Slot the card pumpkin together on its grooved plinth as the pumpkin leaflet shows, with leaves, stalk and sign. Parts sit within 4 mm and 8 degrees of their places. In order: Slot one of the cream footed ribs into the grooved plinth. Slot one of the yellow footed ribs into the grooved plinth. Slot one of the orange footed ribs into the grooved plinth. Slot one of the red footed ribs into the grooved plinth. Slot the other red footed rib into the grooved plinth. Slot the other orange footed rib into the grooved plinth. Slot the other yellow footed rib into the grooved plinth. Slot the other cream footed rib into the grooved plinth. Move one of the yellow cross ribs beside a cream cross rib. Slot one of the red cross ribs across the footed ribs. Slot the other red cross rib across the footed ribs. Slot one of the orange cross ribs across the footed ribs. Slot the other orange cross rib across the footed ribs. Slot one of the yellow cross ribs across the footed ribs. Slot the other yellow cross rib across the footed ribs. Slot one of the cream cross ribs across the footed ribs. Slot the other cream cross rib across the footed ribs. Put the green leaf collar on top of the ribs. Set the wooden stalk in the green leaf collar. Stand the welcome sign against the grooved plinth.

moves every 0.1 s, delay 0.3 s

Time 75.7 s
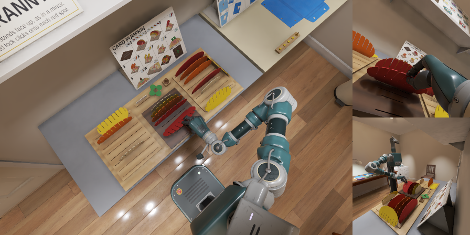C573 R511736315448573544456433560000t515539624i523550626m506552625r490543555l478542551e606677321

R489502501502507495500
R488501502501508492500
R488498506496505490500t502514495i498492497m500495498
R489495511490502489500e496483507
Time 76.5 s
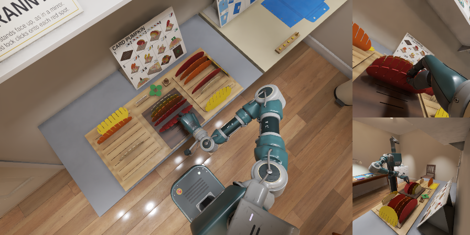C573 R504737321464583543453444569000t515539624i523550626m506552625r490543555l478542551e597679324

R488499512487500489500
R490502510490500491500
R493503506
R498503502498500498500
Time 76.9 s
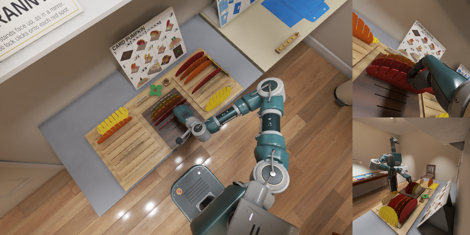C573 R499736326481595525445468577000t515539624i523550626m506552625r490543555l478542551e594670327

hold
R501503498
hold
hold
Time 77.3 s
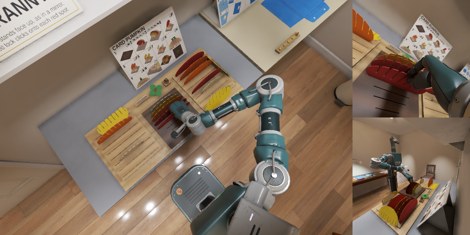C573 R497736329486597518443477579000t514539624i523550626m506552625r490543555l478542551e592667329

hold
hold
Rt502510497i499494498m500496498
Rt501503499i500498499m500499499
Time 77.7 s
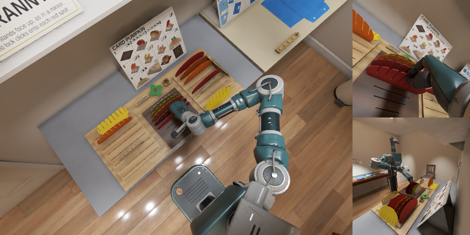C573 R497736329486597518443477579000t514539624i523550626m506552625r490543555l478542551e592667329

Rt500499500i500501500m500501500
Rt500499500i500502500m500502500
Rt500499500i500504501m500503500
Rt500499500i500505501m500503500
Rt501495499i501510500m500506500r500499502l500499501
Rt501492499i501515499m500507500r500498504l500498504
